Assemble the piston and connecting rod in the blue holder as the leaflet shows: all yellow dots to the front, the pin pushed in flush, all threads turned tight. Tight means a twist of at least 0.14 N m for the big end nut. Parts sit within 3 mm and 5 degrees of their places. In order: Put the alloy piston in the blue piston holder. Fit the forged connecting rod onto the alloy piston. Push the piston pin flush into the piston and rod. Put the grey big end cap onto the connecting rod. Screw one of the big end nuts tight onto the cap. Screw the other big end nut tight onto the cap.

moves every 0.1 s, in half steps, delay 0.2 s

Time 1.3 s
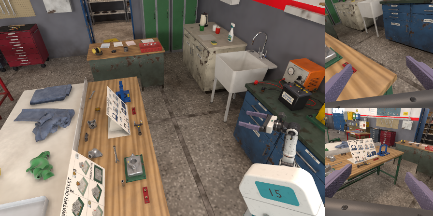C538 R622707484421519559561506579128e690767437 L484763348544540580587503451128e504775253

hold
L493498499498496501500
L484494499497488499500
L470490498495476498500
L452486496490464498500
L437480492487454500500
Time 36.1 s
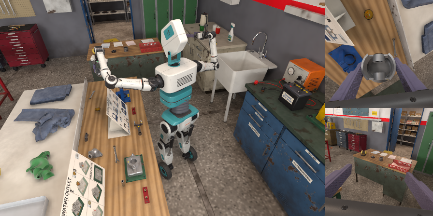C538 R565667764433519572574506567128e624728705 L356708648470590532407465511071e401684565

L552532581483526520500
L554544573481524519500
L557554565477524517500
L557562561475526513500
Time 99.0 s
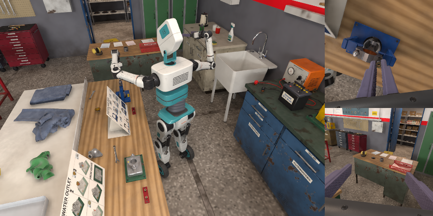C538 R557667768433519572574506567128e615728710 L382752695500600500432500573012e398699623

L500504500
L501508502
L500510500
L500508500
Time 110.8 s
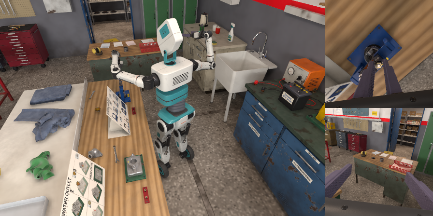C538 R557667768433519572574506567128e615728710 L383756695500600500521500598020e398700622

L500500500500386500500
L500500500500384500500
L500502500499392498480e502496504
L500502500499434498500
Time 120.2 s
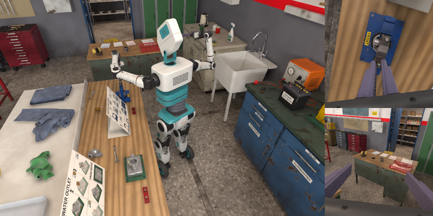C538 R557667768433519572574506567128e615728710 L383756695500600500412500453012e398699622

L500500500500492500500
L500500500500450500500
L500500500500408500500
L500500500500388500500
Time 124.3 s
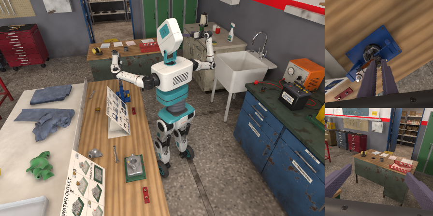C538 R557667768433519572574506567128e615728710 L383757695500600500547500588012e398700623

L500500500500614500500
L500500500500616500500
L500500500500616500500
L500500500500616500500
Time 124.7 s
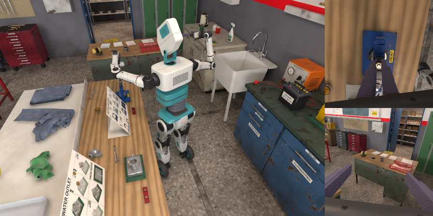C538 R557667768433519572574506567128e615728710 L383757695500600500598500521012e398699622

L500500500499616498500
L500500500500616500500
L500500500500614500500
L500500500500614500500
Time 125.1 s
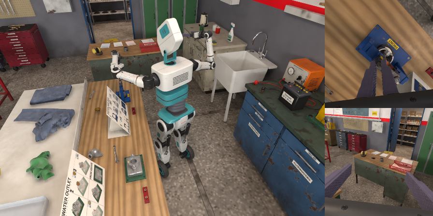C538 R557667768433519572574506567128e615728710 L383757695500600500579500438012e398699622

L500500500500616500500
L500500500500616500500
L500500500500616500500
L500500500500616500500
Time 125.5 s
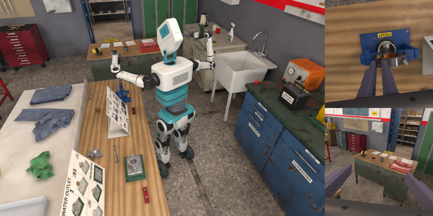C538 R557667768433519572574506567128e615728710 L383757695500600500503500400012e398699622

L500500500500612500500
L500500500500600500500
L500500500500586500500
L500500500501566502500
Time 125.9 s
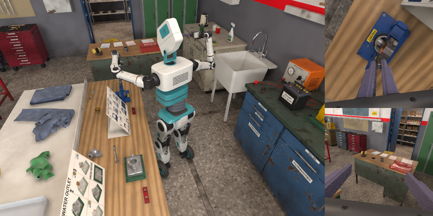C538 R557667768433519572574506567128e615728710 L383757695501600500430500429012e398699622

L500500500501550502500
L500500500500530500500
hold
hold
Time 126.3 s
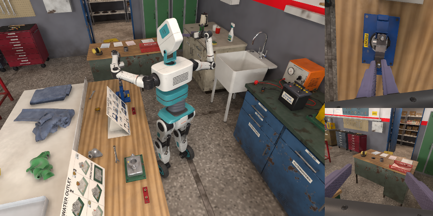C538 R557667768433519572574506567128e615728710 L383757695500600500409500458012e398699622

L500500500500504500510
hold
hold
hold
L500498500500502500504
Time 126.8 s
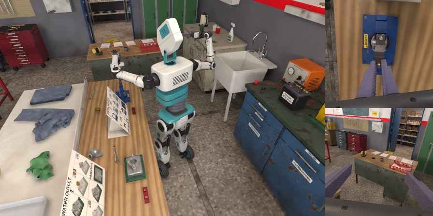C538 R557667768433519572574506567128e615728710 L383757695500600500409500459022e398699622

L500484500
L500468500
L500460500
L502462499
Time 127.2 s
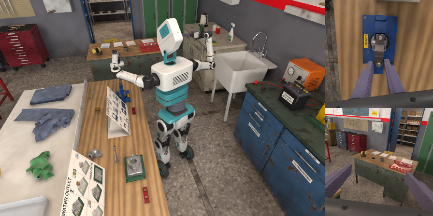C538 R557667768433519572574506567128e615728710 L383753695500600500408500460026e398697623

L502478499
L500492500
hold
hold
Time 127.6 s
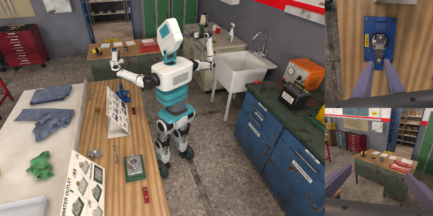C538 R557667768433519572574506567128e615728710 L383748695500600500408500460026e398695623

L516494496500490500497
L534490487502478499500
L549492469503464496500
L559502453502452495500
L559520435500444491500
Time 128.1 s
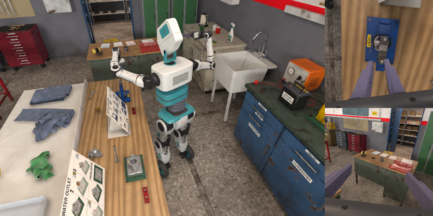C538 R557668768433519572574506567128e615728710 L388747693500600501413501450023e396695618

L554534422499438489500
L547544414498434488500
L540550413497430486500
L534556414495428487500e488520409
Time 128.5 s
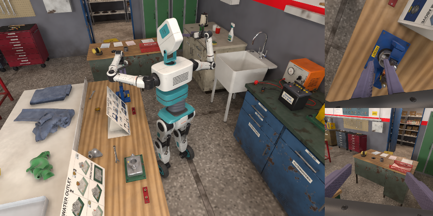C538 R557667768433519572574506567128e615728710 L400751679504600503443505418023e390700601

L532558415494428489500
L531560416494428492500
L529562417492428493500
L525564419491426496500
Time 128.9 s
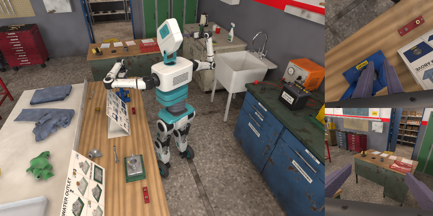C538 R557667768433519572574506567128e615728710 L407764660510599504493505400023e389705581

L525564419491422496500
L526566421491420500500
L528566424490420503500
L530566428491424505500
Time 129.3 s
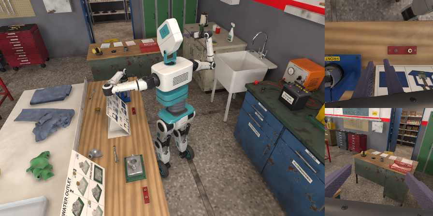C538 R557667768433519572574506567128e615728710 L413780640509600504556499417023e392708564

L530564432492428506500
L529554444494438505500
L524542456494450505500
L515530469496464505500
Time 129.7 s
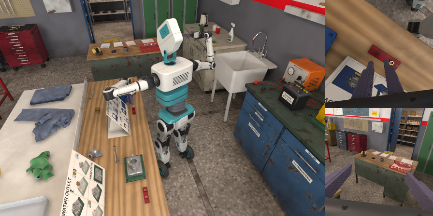C538 R557667768433519572574506567128e615728710 L419792627504600502588498452023e396710554

L510520481497476504500
L504510491
L503502496500498500500
L500500500
